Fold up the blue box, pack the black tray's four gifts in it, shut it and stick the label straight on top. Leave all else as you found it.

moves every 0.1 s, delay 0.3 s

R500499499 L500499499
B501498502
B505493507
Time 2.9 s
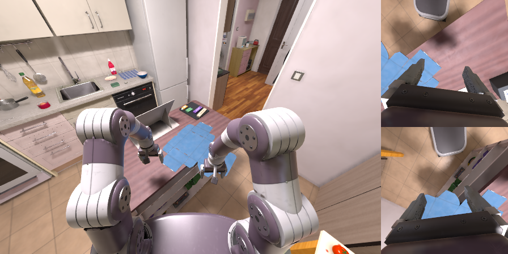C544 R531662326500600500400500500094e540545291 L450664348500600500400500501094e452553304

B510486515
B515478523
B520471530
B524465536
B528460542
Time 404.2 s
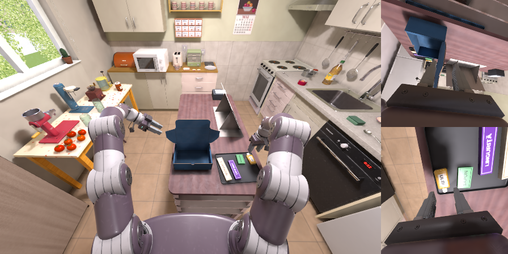C544 R604667369501600501401501489044e578571316 L459640388573568506492500600040e434575323

R483497499500504500500
R473496499499506500500
R468495498499507501500
R470495499499507501500
R477497499500506501500
R487502498
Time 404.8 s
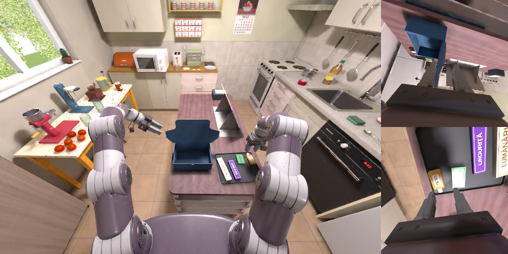C544 R598667369501600501400501495044e574569316 L459640388573568506492500600040e434575323

R496505499
R500504499
hold
hold
R500499499
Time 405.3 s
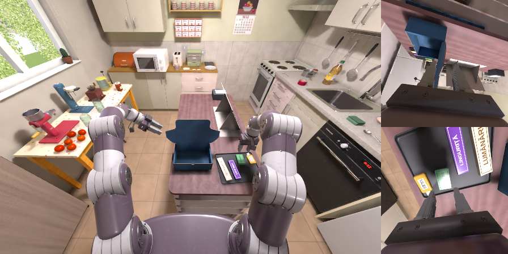C544 R588667369500600500400500503044e569568316 L459640388573568506492500600040e434575323

R501499499
R508498499500498500500
R517497499500496499500
R526496499500494499500
R531496499501492500500
R529496499501493500500
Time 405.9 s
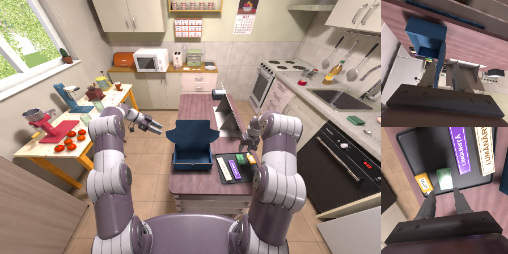C544 R590667369500600500400500501044e570568316 L459640388573568506492500600040e434575323

R523497499501495499500
R513502499501497499500
R504505499
R499504499
R499501499
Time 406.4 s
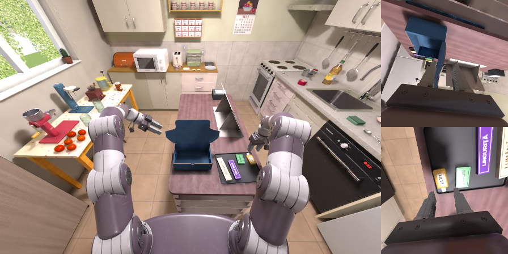C544 R604666369500600501401500489044e577570315 L459640388573568506492500600040e434575323

hold
hold
R492498499500502500500
R482497499499504500500
R473495499499506500500
R468494499499508501500
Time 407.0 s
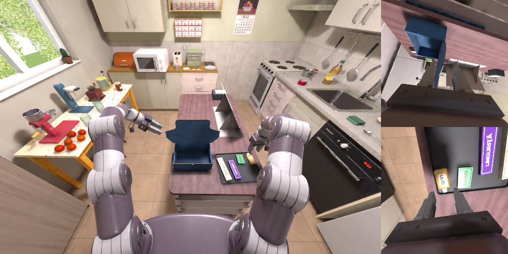C544 R604668369501600502401501489044e578571316 L459640388573568506492500600040e434575323

R470495499499507501500e486491503 Le500503501
R477497498500505501500
R488502499500503501500
R496506499
R500505499
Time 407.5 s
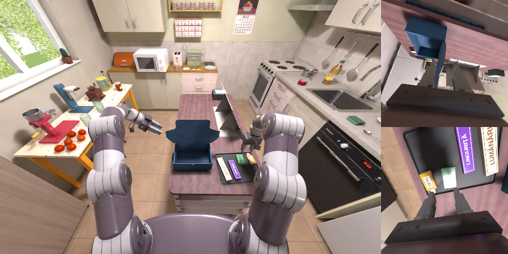C544 R591666369500600500400500500044e571567316 L459640388573568506492500600040e434575323

hold
hold
hold
R508498499500498499500
R517497499501496499500
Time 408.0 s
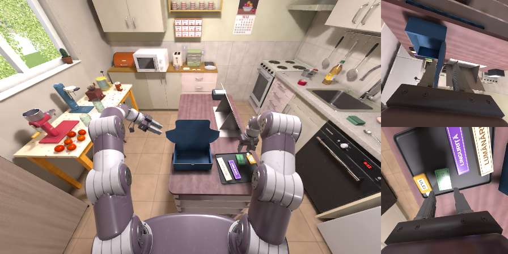C544 R588668369499600500400499503044e570567317 L459640388573568506492500600040e434575323

R526496499501494500500
R531495498501492500500
R529495498501493499500
R522497499501495499500
R512501499500497499500
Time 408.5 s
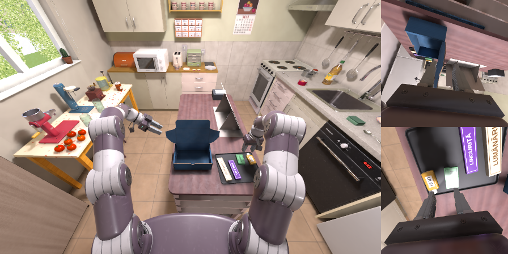C544 R596667369500600501400500496044e573568316 L459640388573568506492500600040e434575323

R504505499
R500504499
R499501499
hold
hold
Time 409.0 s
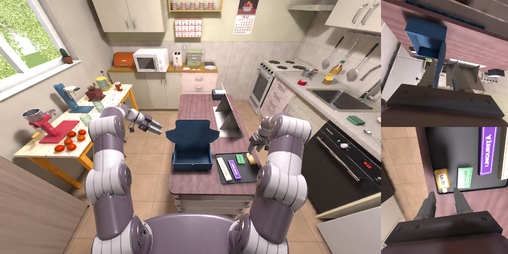C544 R604667369501600501401501489044e578570316 L459640388573568506492500600040e434575323

R492498499500502500500
R483497499500504501500
R473496499500506501500
R468495499499508500500
R471495499499507500500
R477497499499505501500
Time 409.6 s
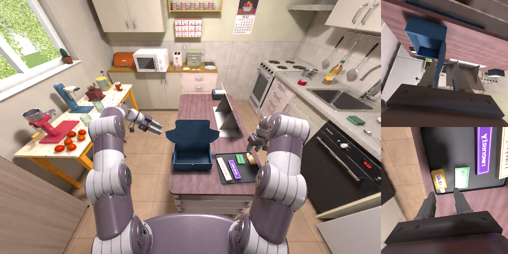C544 R601667369500600501400501492044e576570316 L459640388573568506492500600040e434575323

R487502499500503501500
R496505499
R500504499
hold
hold
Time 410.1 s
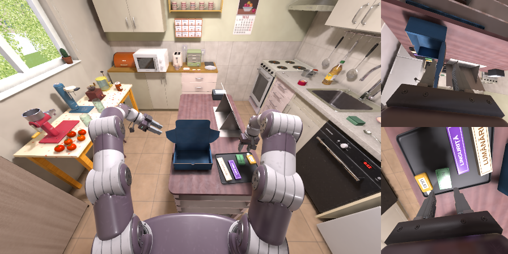C544 R588666369500600500400500503044e569567316 L459640388573568506492500600040e434575323

hold
R508498499500498500500
R518497499500496500500
R527496499501494500500
R531495499501493499500
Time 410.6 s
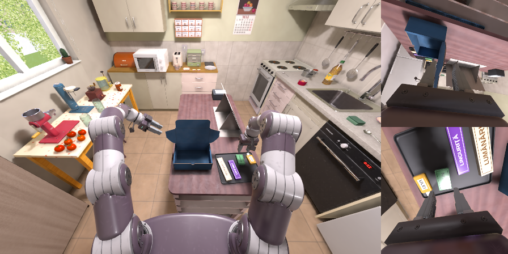C544 R588668369500600500400500502044e569567317 L459640388573568506492500600040e434575323

R529496498501493499500
R523497498501494499500
R512501499
R503505500
R500505499500500500500
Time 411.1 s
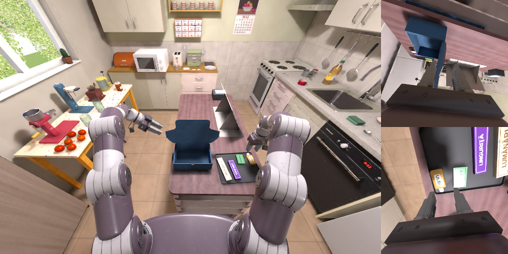C544 R602666368500600501400500491044e576569316 L459640388573568506492500600040e434575323

hold
hold
hold
R491498499500502500500
R482497499500504500500
R473495499499506500500
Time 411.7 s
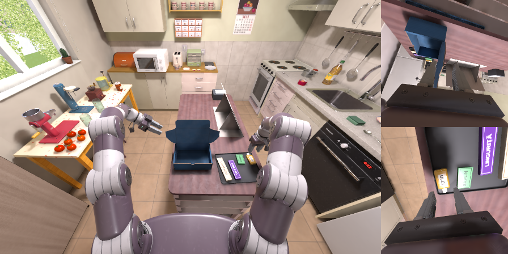C544 R604668369500600501401501489044e578571316 L459640388573568506492500600040e434575323

R469494499499507500500
R471495499499507501500
R477497499499506501500
R487502499
R496505499
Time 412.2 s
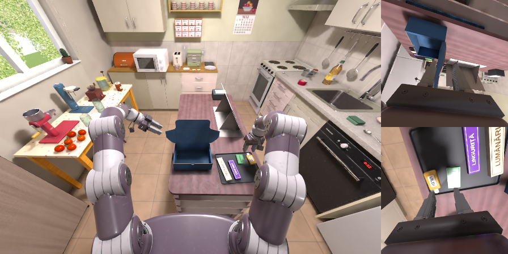C544 R594666369501600500400501497044e572568316 L459640388573568506492500600040e434575323

R500504498
hold
hold
R500499499
R501499499
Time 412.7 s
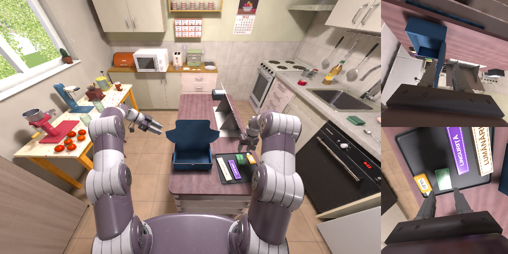C544 R588667369500600499400500503044e569567316 L459640388573568506492500600040e434575323

R508499499501498500500
R517498499501496500500
R526496499501494500500
R531495500501493499500
R529496500501493499500
R522498499501495499500
